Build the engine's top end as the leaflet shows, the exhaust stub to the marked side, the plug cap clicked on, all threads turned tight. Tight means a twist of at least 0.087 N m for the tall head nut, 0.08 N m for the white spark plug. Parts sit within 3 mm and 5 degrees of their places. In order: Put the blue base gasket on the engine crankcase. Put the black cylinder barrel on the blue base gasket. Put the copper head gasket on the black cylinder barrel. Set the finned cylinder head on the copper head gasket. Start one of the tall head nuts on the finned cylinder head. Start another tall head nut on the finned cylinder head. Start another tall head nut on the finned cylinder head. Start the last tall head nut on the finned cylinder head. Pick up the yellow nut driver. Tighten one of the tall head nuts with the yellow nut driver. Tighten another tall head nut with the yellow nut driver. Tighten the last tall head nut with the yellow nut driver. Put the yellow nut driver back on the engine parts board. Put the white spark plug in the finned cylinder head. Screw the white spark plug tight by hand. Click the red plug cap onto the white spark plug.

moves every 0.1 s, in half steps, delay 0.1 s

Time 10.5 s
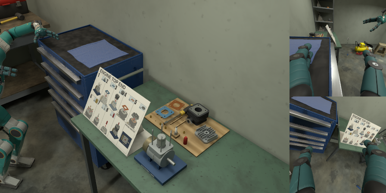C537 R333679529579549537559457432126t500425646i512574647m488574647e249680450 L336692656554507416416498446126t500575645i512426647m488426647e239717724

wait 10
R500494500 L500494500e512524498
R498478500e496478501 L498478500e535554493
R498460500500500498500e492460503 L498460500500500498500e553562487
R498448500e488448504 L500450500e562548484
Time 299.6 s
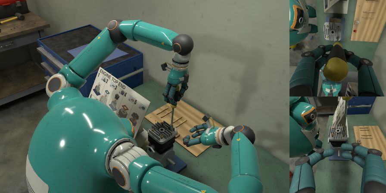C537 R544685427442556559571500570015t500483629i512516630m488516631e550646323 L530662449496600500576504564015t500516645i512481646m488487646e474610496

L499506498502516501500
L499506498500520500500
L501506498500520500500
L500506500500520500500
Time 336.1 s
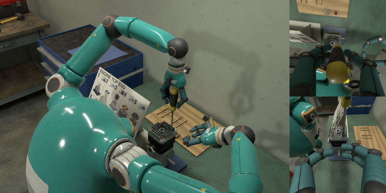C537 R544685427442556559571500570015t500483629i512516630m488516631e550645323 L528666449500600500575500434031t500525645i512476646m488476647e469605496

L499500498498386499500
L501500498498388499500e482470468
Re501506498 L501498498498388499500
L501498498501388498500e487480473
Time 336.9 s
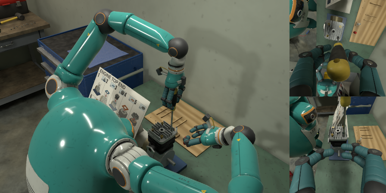C537 R544685427442556559571500570015t500483629i512516630m488516631e551646323 L528666449500600500559500581031t500525645i512476646m488476647e464597487

L500502500498386499500t500496500i500504500e500500500
L502502501498386499500t500494500i500506500m500506500e498496493
L502498499498396499500t500497500i500506500m500506500
L501498498498436499500t500499500i500501500m500506500
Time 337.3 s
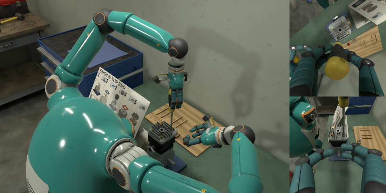C537 R544685427442556559571500570015t500483629i512516630m488516631e550646323 L529666449500600500480500598022t500520646i512480647m488483647e463596486

L500500500500476500500t500500499i500500499m500506500
Lm500506500
L500500500500502500500m500506499
Lm500506500
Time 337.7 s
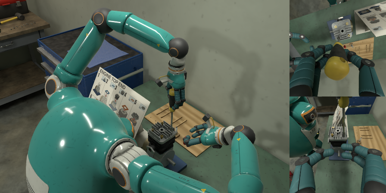C537 R544685427442556559571500570015t500483629i512516630m488516631e550645323 L529666449500600500461500592019t500521646i512479647m488490647e463595483

Lt500495499i500504499m500503499
L500498500t500488496i500509497m500507496
Lt500482493i500513495m500511493
Li500514495
Li500515495m500509496
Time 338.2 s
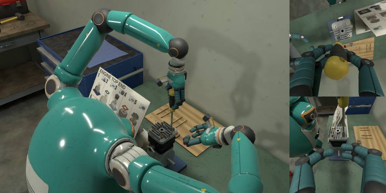C537 R544685427442556559571500570015t500483629i512516630m488516631e550646323 L529666449500600500462500593014t500519645i512480647m488495645e463595484

Lm500507497
L499494498
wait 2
L498496499500544500500t500481492i500518493m500509496
L498496499502590501500t500479490i500520492m500511495
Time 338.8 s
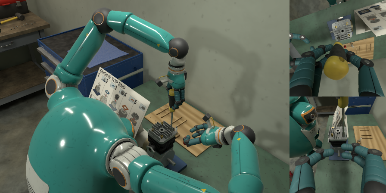C537 R544685427442556559571500570015t500483629i512516630m488516631e550646323 L529666448500600500465500594013t500518645i512481647m488496645e463595484

L498496501502610501500t500478490i500521492
L498496501502610501500
L498498501502610501500
L499502502501610502500
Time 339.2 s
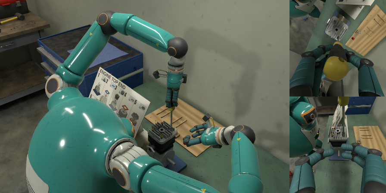C537 R544685427442556559571500570015t500483629i512516630m488516631e550645323 L528665448500600499534500594011t500517645i512480646m488497645e466599491

L499502502501610502500
L499502502502610501500
L499502502502610501500i500522491m500509496e514524517
L499502502502610501500
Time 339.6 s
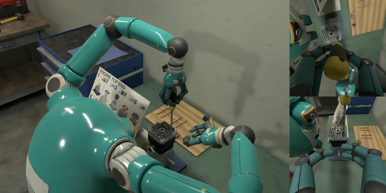C537 R544685427442556559571500570015t500483629i512516630m488516631e550645323 L528665449500600499595501530011t500517645i512480646m488497644e470606497

L500500500502610501500
L501500502502612501500
L501502502502612501500
L502502501502608501500m500508497
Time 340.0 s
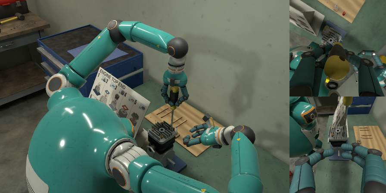C537 R544685427442556559571500570015t500483629i512516630m488516631e550646323 L528665449500600500587500451011t500517645i512481646m488498644e473612500

L500500500502592501500
L500500500499576502500
L502500501499568502500t500481491i500521492m500505498
L502500501500566500500t500485494i500518494m500501500e506510502
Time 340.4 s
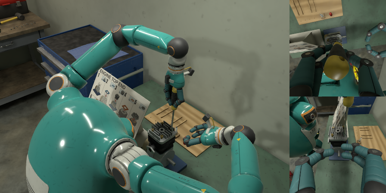C537 R544685427442556559571500570015t500483629i512516630m488516631e550646323 L528665449499600500540500408011t500517645i512480646m488498645e476618502

L500500500500566500500
L500500500502566501500i500518493m500502499
L502502499502566501500
L502502499500566500500
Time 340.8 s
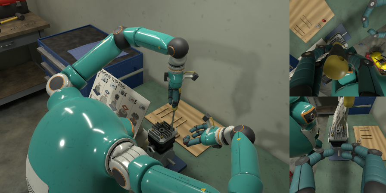C537 R544685427442556559571500570015t500483629i512516630m488516631e550645323 L528665449500600501492501400012t500517645i512480647m488497645e478620503

L502500501499566502500
L500500500499568502500
L501500498500568500500e498494499
L501500498502566501500m500502500
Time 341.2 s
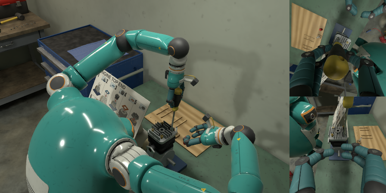C537 R544685427442556559571500570015t500483629i512516630m488516631e550645323 L529665449500600500445500417012t500517645i512480647m488497645e480624503

L501500498502566501500
L501500498500566500500e498496499
L502500501500566500500e494488498
L500500500500566500500
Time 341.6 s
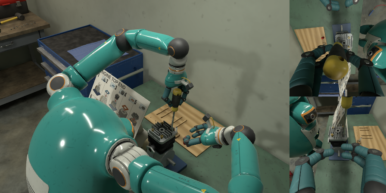C537 R544685427442556559571500570015t500483629i512516630m488516631e550646323 L529665449500600501412501452012t500517645i512480647m488497646e479623503

L501500498499566502500
L501500498499568502500e501500498
L501500498500568500500e494490500
L499500498500566500500
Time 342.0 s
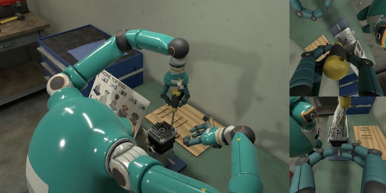C537 R544686427442556559571500570015t500483629i512516630m488516631e550645323 L529665449500600500400500494012t500517645i512480647m488497646e479623503

L499500498502566501500
L501500498502566501500
L501500498499566502500
L500500500499562502500i500519493m500501500
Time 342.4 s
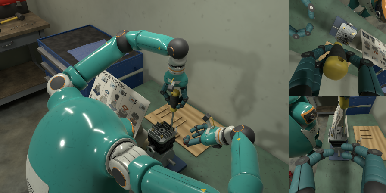C537 R544685427442556559571500570015t500483629i512516630m488516631e550645323 L529665449501600500412501547012t500517645i512480647m488497646e480625503

L500500500500540500500t500482492i500521492m500502499
Lt500480491i500522491m500504498
Lt500478489i500524489m500506497
hold
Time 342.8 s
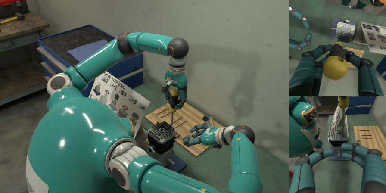C537 R544685427442556559571500570015t500483629i512516630m488516631e550645323 L529665449501600499425501566011t500517645i512480646m488498645e481627503

Li500525489
Lm500505498
L498500499
L500502500
L500502500
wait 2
Lt500489495i500513495m500502499
Lt500501500i500501500m500501500
Lt500502500i500499500m500498500
L500502500502492501500t500502500i500498500m500497500
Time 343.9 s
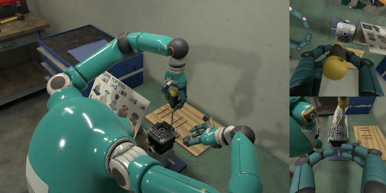C537 R544685427442556559571500570015t500483629i512516630m488516631e550645323 L529665449501600499425501566013t500518645i512479647m488498645e481627504

L500502500500458500500t500503500i500497500m500495500e495484496
L500500500500422500500t500507500i500493500m500486501
L499498502499402498500t500507500i500494500m500479501
L499498502499400498500t500505501i500498500m500481501
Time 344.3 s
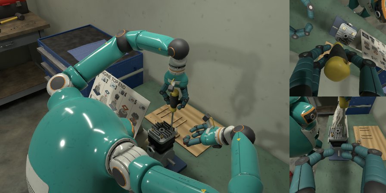C537 R544685427442556559571500570015t500483629i512516630m488516631e550646323 L529666449500600500406500533025t500524645i512474647m488489645e480624503

L501500502499400498500t500500501i500503500m500490501
L501498502498398499500m500497501e487474494
L499498502498398499500
L498498499499400498500
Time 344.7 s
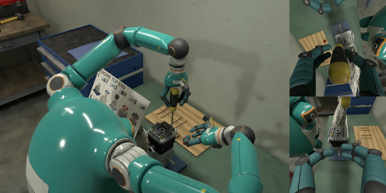C537 R544685427442556559571500570015t500483629i512516630m488516631e550646323 L529666449500600500409500459033t500525646i512475647m488475647e478620503

L498500499501400498500
L499500502498400499500t500495500i500504500m500505500e484472489
L499500502498400499500i500505500m500506500
L498498501499398498500t500494500i500505500m500506500
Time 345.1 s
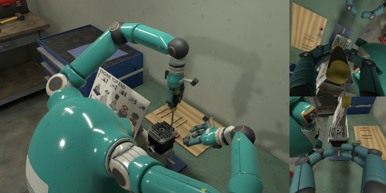C537 R544685427442556559571500570015t500483629i512516630m488516631e550645323 L529666449500600500460500408028t500523646i512478647m488478647e475615501

L498500499499398498500t500494500i500505500m500506500
L500498500498406499500t500497500i500505500m500506500
L500500500500442500500t500495498i500503499m500504498e491482489
L500500500500480500500t500486494i500509497m500510496
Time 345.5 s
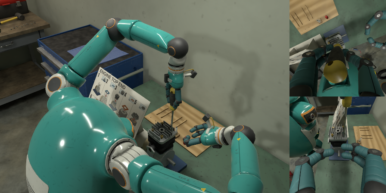C537 R544685427442556559571500570015t500483629i512516630m488516631e550645323 L528666449500600500528500404021t500520646i512482647m488482648e472610499

Lt500477489i500515494m500516493
Lt500476489i500517493m500518493
Lt500477489i500518493m500519492
hold
hold
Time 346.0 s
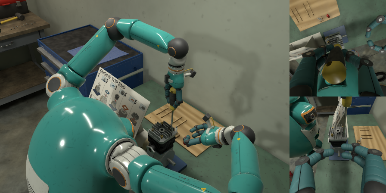C537 R544685427442556559571500570015t500483629i512516630m488516631e550645323 L528666449500600500531500405017t500517645i512483646m488483646e471608498

Li500517493
hold
L500496500
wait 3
L500498500500530500500
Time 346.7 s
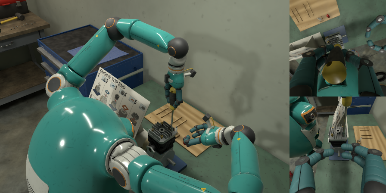C537 R544685427442556559571500570015t500483629i512516630m488516631e550645323 L528666449500600500531500405017t500517645i512483646m488483646e471608498

L500498500500558500500
L502502501502570501500
L502502501502570501500
L502502501501570502500
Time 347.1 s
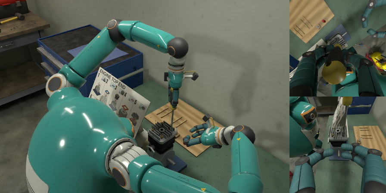C537 R544685427442556559571500570015t500483629i512516630m488516631e550645323 L528665449500600500491501400017t500517645i512483646m488483646e473611500

L500502500501570502500e509514505
L500502500500570500500
L500502500500572500500
L502502501501572502500
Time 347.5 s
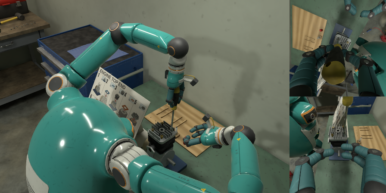C537 R544685427442556559571500570015t500483629i512516630m488516631e550645323 L528665449500600500443500418017t500517645i512483646m488483646e475615501

L502502499502568501500
L502502499500552500500
L500500500500490500500
hold
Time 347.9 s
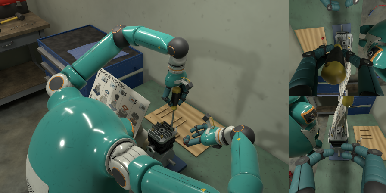C537 R544685427442556559571500570015t500483629i512516630m488516631e550645323 L529665449500600500415500447017t500517645i512483646m488483646e477619502

hold
hold
hold
L500498500500514500500t500481492i500515495m500516494
L500498500500530500500
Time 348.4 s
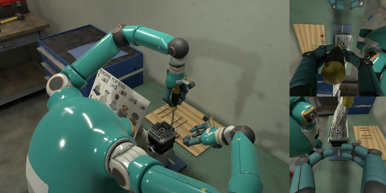C537 R544685427442556559571500570015t500483629i512516630m488516631e550645323 L529665449500600500422500437017t500517645i512483646m488483646e477618502

L500500500500536500500
L500500500502536501500t500480491i500516493m500517493
L501500498502536501500t500478490i500517493m500519493
L502500499500536500500
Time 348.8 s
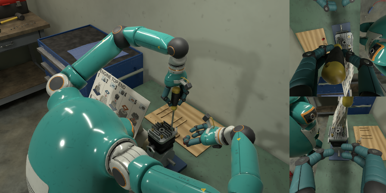C537 R544685427442556559571500570015t500483629i512516630m488516631e550645323 L529665449500600500410501457017t500517645i512483646m488483646e477620502

L502500501499528502500
L500500500499518502500
L500500500500498500500
hold
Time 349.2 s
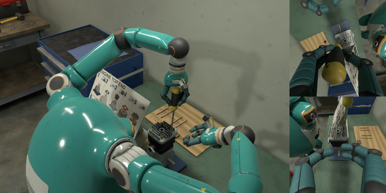C537 R544685427442556559571500570015t500483629i512516630m488516631e550645323 L529665449500600500403500475017t500517645i512483646m488483647e478621503

hold
hold
hold
L500498500500496500500
L500494500500490500500t500480491i500516494m500517493
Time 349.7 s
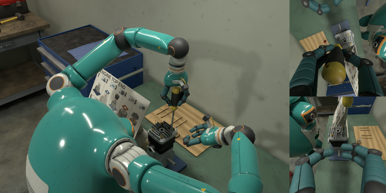C537 R544685427442556559571500570015t500483629i512516630m488516631e550645323 L529665449500600500404500472017t500517645i512483646m488483647e478621503

L500484500500490500500
L501472498500490500500t500482492i500514495m500516494
L497468497499470498500m500515494
L493476496499446498500t500483493i500513495
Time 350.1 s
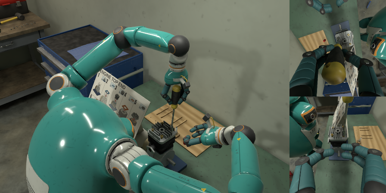C537 R544685427442556559571500570015t500483629i512516630m488516631e550645323 L529662449500600500406500465017t500517645i512483646m488483647e478619501

L489486495501424498500
L488496492501408498500e482468490
L488500490499400498500e480466490
L490500491499396498500e480468490
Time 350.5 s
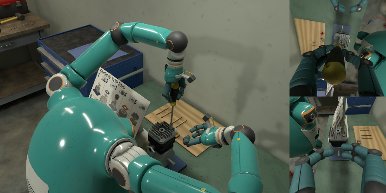C537 R544685427442556559571500570015t500483629i512516630m488516631e550645323 L527659448501600501437501423017t500517645i512483646m488483647e475614500

L490500493499396498500t500484493i500512495e481470486
L490500491499398498500e482470484
L492498491499398498500e482472482
L492498491498398499500e483472480
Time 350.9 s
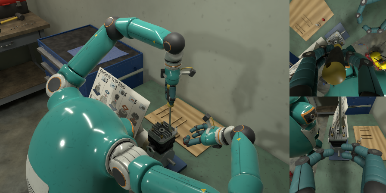C537 R544685427442556559571500570015t500483629i512516630m488516631e550645323 L525659446501600502498502400017t500517645i512483646m488483647e470607497

L492500491498398499500e483472478
L492500491498398499500e480470477
L492500491498398499500
L494500492498398499500
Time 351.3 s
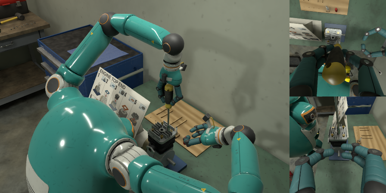C537 R544685427442556559571500570015t500483629i512516630m488516631e550645323 L523659444499600501574501433017t500517645i512483646m488483647e466601493

L494500492498398499500
L493500494500398500500e484482483
L493498494500398500500e492492493
L493500494499398498500e496496499
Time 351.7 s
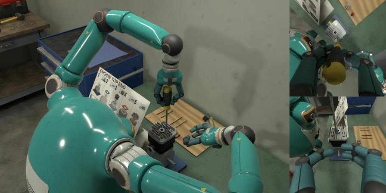C537 R544685427442556559571500570015t500483629i512516630m488516631e550645323 L521660443498600500600502502017t500517645i512483646m488483647e463596488

L493500494499398498500e496496501
L492500493498398499500e497498503
L492500493498398499500e499500504
L493500496498398499500e496498501
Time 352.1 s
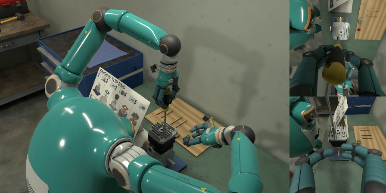C537 R544685427442556559571500570015t500483629i512516630m488516631e550645323 L520660441499600499571501570017t500517645i512483646m488483647e462596488

L493500496498402499500e495498503
L493500496498410499500e500502506
L495500496498432499500e499500504
L496500499500456500500
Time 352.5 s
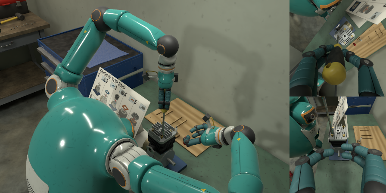C537 R544685427442556559571500570015t500483629i512516630m488516631e550645323 L518660440500600499508501600017t500517645i512483646m488483647e461595489

L498500499500478500500
hold
L500500500
hold
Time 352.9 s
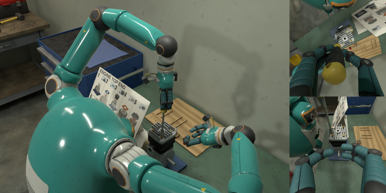C537 R544685427442556559571500570015t500483629i512516630m488516631e550645323 L518660440500600499487501599017t500517645i512483646m488483647e460595489

hold
hold
hold
L500502500
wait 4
L499500502498502501500
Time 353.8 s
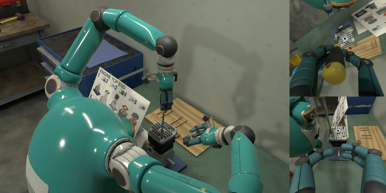C537 R544685427442556559571500570015t500483629i512516630m488516631e550645323 L518660440500600498487501599017t500517645i512483646m488483647e460595489

L499502504498504501500
L500506506498506499500
L500506506498506499500
L501506504498506501500
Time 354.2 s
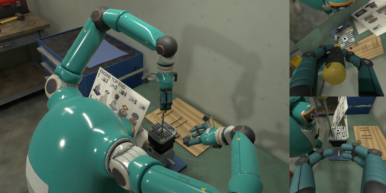C537 R544685427442556559571500570015t500483629i512516630m488516631e550645323 L518661441499600497491503600017t500517645i512483646m488483647e460595490

L499504502
L500504500498500499500
hold
hold
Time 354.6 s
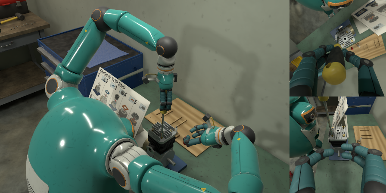C537 R544685427442556559571500570015t500483629i512516630m488516631e550645323 L518662441499600495492505600017t500517645i512483646m488483647e461596492

hold
hold
L501498502
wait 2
L500500500
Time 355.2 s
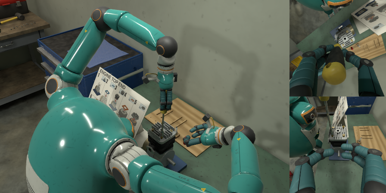C537 R544685427442556559571500570015t500483629i512516630m488516631e550645323 L518662441499600495492505600017t500517645i512483646m488483647e461596492

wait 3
L501502498
hold
L500502500
L500502500
